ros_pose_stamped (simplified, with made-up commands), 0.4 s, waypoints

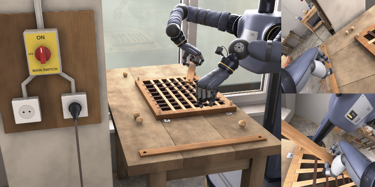R 350 -133 109, -2 -2 -100, -91 41 1, 18, tips 17 24 107, 17 68 108, 6 45 63, -10 42 56, -22 42 51. L 499 396 135, 0 -1 -100, -100 -8 0, 10, tips 15 -29 125, 15 -65 125, 7 -43 75, -10 -40 66, -21 -39 60. Base. Camera 932 1355 587, -18 -91 -37, -98 20 -2
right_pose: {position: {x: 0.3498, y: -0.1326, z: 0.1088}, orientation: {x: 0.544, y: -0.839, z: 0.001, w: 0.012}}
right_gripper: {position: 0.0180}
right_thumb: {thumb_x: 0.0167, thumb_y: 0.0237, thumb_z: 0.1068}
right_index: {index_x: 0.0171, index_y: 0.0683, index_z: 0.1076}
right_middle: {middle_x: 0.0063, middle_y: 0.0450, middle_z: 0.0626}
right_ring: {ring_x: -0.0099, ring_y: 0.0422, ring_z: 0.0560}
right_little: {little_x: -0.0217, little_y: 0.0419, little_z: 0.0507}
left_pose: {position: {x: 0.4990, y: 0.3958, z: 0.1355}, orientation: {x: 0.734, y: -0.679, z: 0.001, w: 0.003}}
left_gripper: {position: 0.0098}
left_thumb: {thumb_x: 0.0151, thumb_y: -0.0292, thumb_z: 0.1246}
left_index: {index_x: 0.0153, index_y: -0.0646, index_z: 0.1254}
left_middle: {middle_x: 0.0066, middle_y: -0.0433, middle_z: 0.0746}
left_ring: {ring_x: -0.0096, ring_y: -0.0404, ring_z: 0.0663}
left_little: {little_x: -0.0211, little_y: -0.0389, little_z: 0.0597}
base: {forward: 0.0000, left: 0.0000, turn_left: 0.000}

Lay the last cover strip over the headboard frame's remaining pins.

right_pose: {position: {x: 0.3068, y: -0.0392, z: 0.0976}, orientation: {x: 0.672, y: -0.740, z: 0.002, w: 0.012}}
right_gripper: {position: 0.0029}
right_thumb: {thumb_x: 0.0164, thumb_y: 0.0286, thumb_z: 0.1047}
right_index: {index_x: 0.0182, index_y: 0.0611, index_z: 0.1050}
right_middle: {middle_x: 0.0063, middle_y: 0.0451, middle_z: 0.0625}
right_ring: {ring_x: -0.0104, ring_y: 0.0418, ring_z: 0.0566}
right_little: {little_x: -0.0213, little_y: 0.0419, little_z: 0.0506}
left_pose: {position: {x: 0.5000, y: 0.3998, z: 0.1358}, orientation: {x: 0.736, y: -0.677, z: 0.001, w: 0.002}}
left_gripper: {position: 0.0093}
left_thumb: {thumb_x: 0.0153, thumb_y: -0.0292, thumb_z: 0.1246}
left_index: {index_x: 0.0153, index_y: -0.0644, index_z: 0.1253}
left_middle: {middle_x: 0.0066, middle_y: -0.0434, middle_z: 0.0747}
left_ring: {ring_x: -0.0096, ring_y: -0.0404, ring_z: 0.0664}
left_little: {little_x: -0.0209, little_y: -0.0388, little_z: 0.0596}
